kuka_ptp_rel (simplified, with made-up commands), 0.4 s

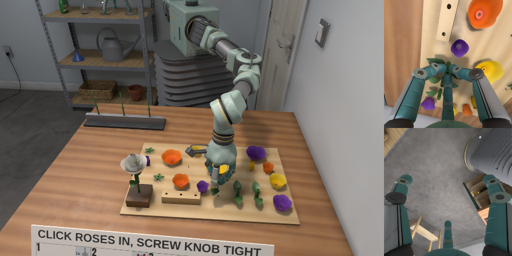R joints -1 136 8 108 -74 97 78, 348 -399 344, 0 0 -100, 0 100 0, 142, tips 0 -82 147, 71 41 147, -71 41 147. L joints 112 97 -111 53 -122 99 -144, 233 813 76, 8 7 -99, 34 -94 -4, 6, tips 0 10 146, 10 -6 146, -9 -5 146. Torso joints 312. Base. Camera 492 1307 672, -28 -76 -58, -94 34 0

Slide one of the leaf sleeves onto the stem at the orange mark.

R: PTP_REL {A1 -0.12, A2 -0.01, A3 0.06, A4 0.07, A5 0.01, A6 -0.13, A7 0.15}
L: PTP_REL {A1 2.60, A2 1.12, A3 7.43, A4 17.79, A5 -12.50, A6 16.41, A7 8.33}
L: GRIP(0.0)
